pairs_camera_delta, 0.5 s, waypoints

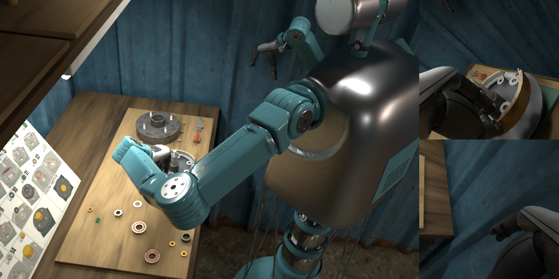R 200 -259 1465, -7 77 63, -65 -52 56, 96, tips 15 -12 123, 21 106 124, 4 106 125. L -147 102 1221, 0 67 74, -47 65 -59, 0, tips 15 -39 124, 22 -53 126, 3 -55 125. Base. Camera 962, 7 -77 -63

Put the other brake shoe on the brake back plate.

R: position x=+0 y=+0 z=+0 | L: position x=+0 y=+2 z=+3 rotation rx=-1.2 ry=+0.1 rz=-3.4 thumb thumb_x=+4 thumb_y=-27 thumb_z=-12 index index_x=-2 index_y=+18 index_z=-8 middle middle_x=+1 middle_y=+8 middle_z=-4 | base forward=+0 left=+0 turn_left=+0.0
